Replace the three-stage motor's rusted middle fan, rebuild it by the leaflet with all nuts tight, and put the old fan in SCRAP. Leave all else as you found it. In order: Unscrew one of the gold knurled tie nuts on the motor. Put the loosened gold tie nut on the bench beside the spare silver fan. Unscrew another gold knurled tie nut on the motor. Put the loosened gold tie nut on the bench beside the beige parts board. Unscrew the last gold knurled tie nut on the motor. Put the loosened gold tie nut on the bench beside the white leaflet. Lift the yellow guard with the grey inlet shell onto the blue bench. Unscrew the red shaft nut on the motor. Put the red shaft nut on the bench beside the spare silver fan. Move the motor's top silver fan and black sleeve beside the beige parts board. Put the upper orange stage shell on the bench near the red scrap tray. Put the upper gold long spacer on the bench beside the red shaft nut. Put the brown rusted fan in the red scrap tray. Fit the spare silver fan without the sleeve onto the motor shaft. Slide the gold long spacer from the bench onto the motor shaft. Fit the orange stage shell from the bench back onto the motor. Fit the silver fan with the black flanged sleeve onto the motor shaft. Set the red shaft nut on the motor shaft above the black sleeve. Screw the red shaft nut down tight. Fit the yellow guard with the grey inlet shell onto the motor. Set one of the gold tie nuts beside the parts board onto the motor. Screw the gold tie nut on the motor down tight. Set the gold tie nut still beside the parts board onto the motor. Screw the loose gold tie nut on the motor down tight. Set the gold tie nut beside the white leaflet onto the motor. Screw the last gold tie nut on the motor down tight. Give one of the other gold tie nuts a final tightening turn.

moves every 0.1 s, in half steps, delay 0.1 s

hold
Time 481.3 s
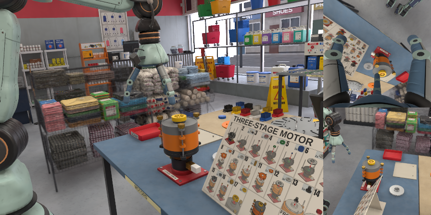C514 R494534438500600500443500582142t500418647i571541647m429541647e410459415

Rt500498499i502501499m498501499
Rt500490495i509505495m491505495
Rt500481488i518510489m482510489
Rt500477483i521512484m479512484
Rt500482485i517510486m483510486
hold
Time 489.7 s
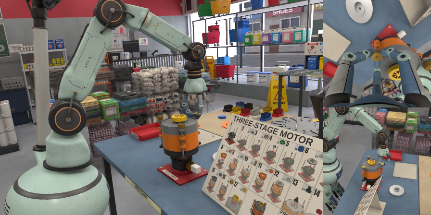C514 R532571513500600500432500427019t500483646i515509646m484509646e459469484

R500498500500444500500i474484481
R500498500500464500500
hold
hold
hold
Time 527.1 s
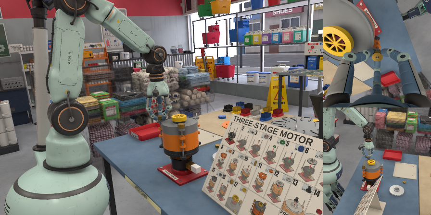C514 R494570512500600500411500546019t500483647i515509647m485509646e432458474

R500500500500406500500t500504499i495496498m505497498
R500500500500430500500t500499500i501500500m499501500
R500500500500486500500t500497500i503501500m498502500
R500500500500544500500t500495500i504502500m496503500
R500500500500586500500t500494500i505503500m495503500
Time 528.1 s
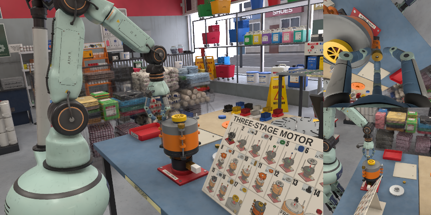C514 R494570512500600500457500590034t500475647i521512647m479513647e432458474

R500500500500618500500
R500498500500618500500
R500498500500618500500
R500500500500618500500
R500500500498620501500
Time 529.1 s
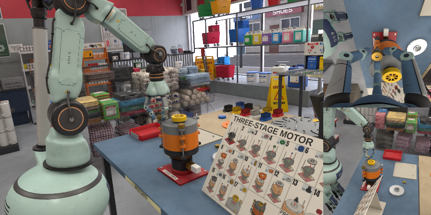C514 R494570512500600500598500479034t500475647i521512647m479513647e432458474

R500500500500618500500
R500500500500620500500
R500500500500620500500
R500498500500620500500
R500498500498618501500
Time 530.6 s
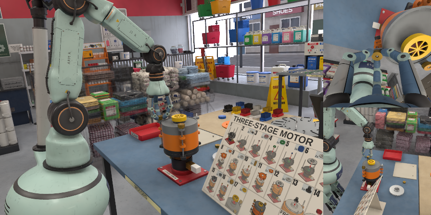C514 R494570512500600500540500408020t500482647i515510647m484508647e432458474

R500500500501382502500
R500500500500382500500i480486487m520489488
R500500500502380499500
R500500500500382500500
R500500500500384500500
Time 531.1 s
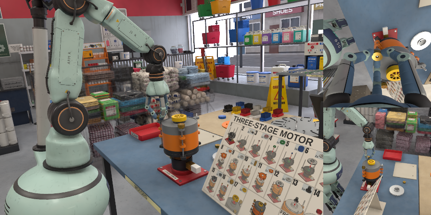C514 R494570512500600500600500495019t500483647i515510647m485509646e432458474

R500500500500382500500
R500500500500382500500
R500500500500382500500
R500500500501382502500
R500500500500380500500
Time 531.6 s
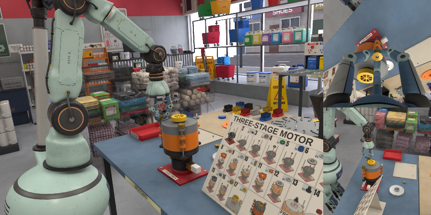C514 R494570511500600500548500588019t500483647i515510647m484509646e432458474

R500500500500382500500
R500498500500380500500
R500500500500382500500
R500500500500380500500
R500500500500382500500
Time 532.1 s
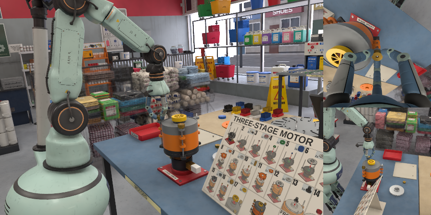C514 R494570511500600500434500575019t500483647i515510647m484509646e432458474

R500500500500380500500
R500500500500382500500t500513494i485489491m515491491
R500500500500402500500t500504498i495496497m506497497
R500500500501426502500t500499500i501500500m499501500
R500500500501458502500t500497500i503502500m497502500
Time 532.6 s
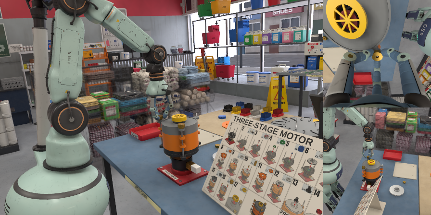C514 R494570512500600500400500494021t500482647i516510647m484509646e432458474

R500500500500484500500t500495500i504502500m496502500
Rt500494500i505502500m495503500
Rm497502500
R500500500500506500500t500498500
R500500500500532500500i501500500
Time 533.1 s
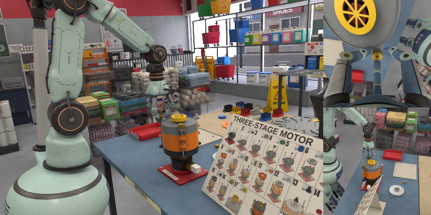C514 R494570512500600500401500483034t500475647i521513647m479512647e432458474

R500500500500560500500
R500500500500590500500
R500500500500608500500
R500500500500616500500
R500500500500618500500
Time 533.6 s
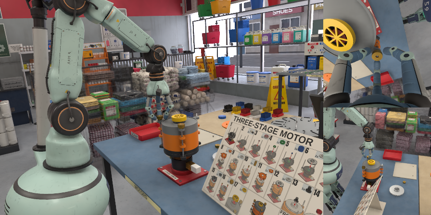C514 R494570512500600500415500553034t500475647i522512647m479512647e432458474

R500500500500620500500
R500500500498620501500
R500500500498618501500
R500500500500620500500
R500500500500618500500
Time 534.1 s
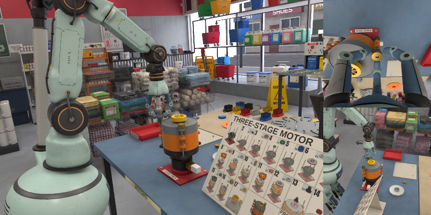C514 R494570512500600500512500599034t500475647i522512647m479512647e432458474

R500500500500616500500
R500500500498618501500
R500500500498618501500
R500500500500620500500
R500500500500618500500
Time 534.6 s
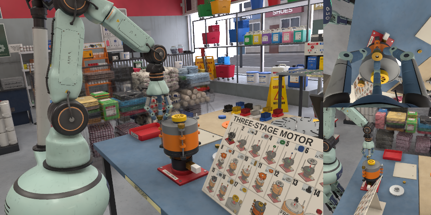C514 R494570512500600500594500533034t500475647i522512647m479512647e432458474

R500500500500618500500
R500500500500618500500
R500500500500620500500
R500500500500616500500
R500500500500618500500
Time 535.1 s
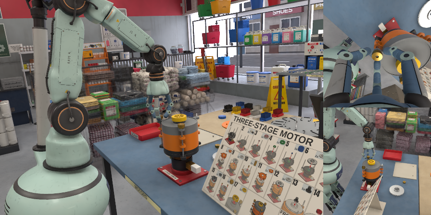C514 R494570512500600500571500430034t500475647i522512647m479512647e432458474

R500500500498618501500
R500500500498618501500
R500500500499614498500t500506500i495497500m504498500
R499500498499600498500
R500500500500570500500t500506500i495497500m504498500
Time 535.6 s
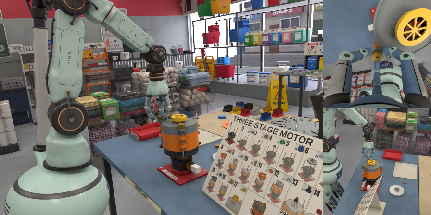C514 R494570511500600500464500407027t500479647i519511647m481511647e432458474

R500500500500514500500t500506500i495497500m504498500
R500500500500454500500t500501499i495497499m504498500
R500500500500414500500i499499499m502499500
R500500500500392500500t500508496i492494495m508496496
R500500500500384500500t500515494i485490491m515492492
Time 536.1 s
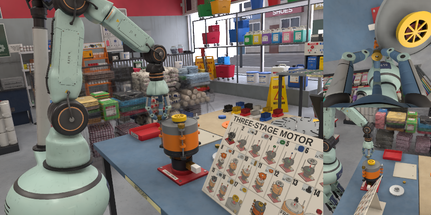C514 R494570511500600500506500400022t500481647i516510647m483509647e432458474

R500500500500380500500t500519491i479487487m521489487
R500498500500380500500m520489488
R500498500501380502500
R500498500501384502500t500517492
R500498500500382500500
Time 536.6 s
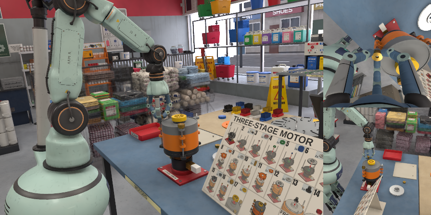C514 R494570512500600500593500463019t500483646i515509646m484509646e432458474

R499498498502382499500
R500498500500382500500
R500498500500380500500
R500498500500382500500i481486488
R500498500500380500500
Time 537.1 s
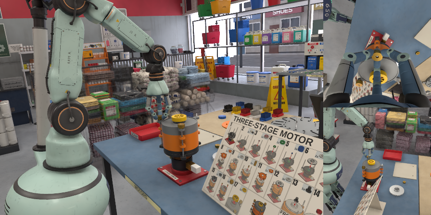C514 R494570512500600500581500558019t500483647i515510646m484509646e432458474

R500498500500380500500
R500498500500382500500
R500498500500382500500
R500498500500380500500
R500498500501380502500
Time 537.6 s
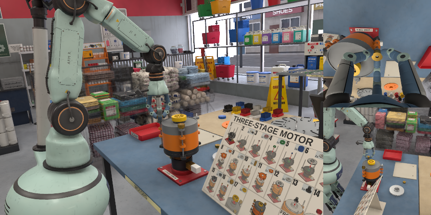C514 R494570511500600500483500599019t500483647i515509646m484509646e432458474

R500498500501382502500
R500498500500380500500
R500498500502382499500
R500498500502386499500t500513494i485489491m515492491
R500498500500402500500t500504499i495496498m505497498
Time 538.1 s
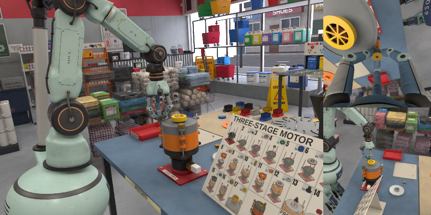C514 R494570511500600500404500528019t500483647i515509646m484509646e432458474

R498498501500428500500t500499500i501501500m499500500
R500500500500486500500t500497500i503502500m497502500
R500500500500546500500t500495499i504502499m496503499
R500500500500588500500t500494499i505502499m495503499
R500500500500610500500t500496500i504502500m497502500
